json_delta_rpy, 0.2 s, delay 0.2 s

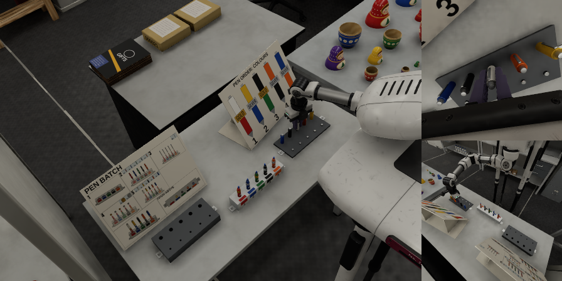R 666 -277 46, 0 0 -100, -23 -97 0, 14. Base. Camera -41 640 1362, 54 -35 -77, -66 -74 -13

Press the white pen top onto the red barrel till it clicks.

{"arm": {"position": {"x": -3.9, "y": 23.2, "z": 35.4}, "grip": 0.00}}
